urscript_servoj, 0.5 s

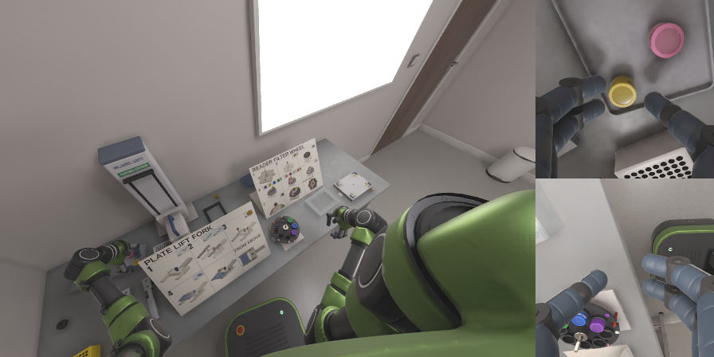R joints 52 -15 126 38 -85 133, 339 -411 916, 8 9 -99, -100 -4 -9, 30, tips 0 -24 146, 12 23 146, -12 23 146. L joints 36 11 85 34 -76 118, 513 461 834, 0 0 -100, 92 -39 -1, 33, tips 0 26 146, 12 -24 147, -12 -24 147. Torso joints 677. Base. Camera 106 -24 1678, 61 -21 -77, -32 -95 0
servoj([0.9016, -0.2650, 2.1955, 0.6612, -1.4797, 2.3234]) # right
rq_move(195) # right
set_thumb([0.000, -0.024, 0.146]) # right
set_index([0.012, 0.023, 0.146]) # right
set_middle([-0.012, 0.023, 0.146]) # right
servoj([0.6282, 0.1947, 1.4868, 0.6007, -1.3254, 2.0666]) # left
rq_move(189) # left
set_thumb([0.000, 0.026, 0.146]) # left
set_index([0.012, -0.024, 0.147]) # left
set_middle([-0.012, -0.024, 0.147]) # left
set_torso([0.677])
set_base([0.000, 0.000, 0.0000])

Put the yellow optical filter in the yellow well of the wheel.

rq_move(194) # right
set_middle([-0.012, 0.022, 0.146]) # right
servoj([0.6275, 0.1913, 1.4655, 0.6015, -1.2986, 2.0604]) # left
rq_move(207) # left
set_thumb([0.000, 0.021, 0.146]) # left
set_index([0.012, -0.018, 0.147]) # left
set_middle([-0.012, -0.019, 0.147]) # left
set_base([0.000, 0.000, 0.0001])
